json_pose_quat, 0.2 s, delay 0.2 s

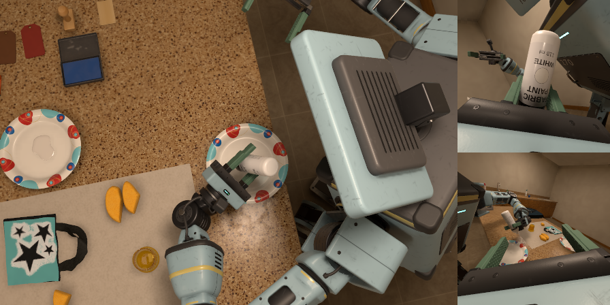R 441 -65 314, -10 99 -7, 89 12 43, 110. L 312 172 184, -23 -96 17, -82 10 -57, 41. Camera 245 419 1303, 11 -19 -98, -84 -55 1
{"right": {"position": [0.441, -0.065, 0.314], "rotation": [0.392, -0.356, -0.639, -0.558], "gripper": 0.110}, "left": {"position": [0.312, 0.172, 0.184], "rotation": [0.429, 0.227, -0.604, 0.632], "gripper": 0.041}}

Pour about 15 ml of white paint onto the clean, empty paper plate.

{"left": {"position": [0.314, 0.147, 0.179], "rotation": [0.537, 0.280, -0.534, 0.590], "gripper": 0.031}}
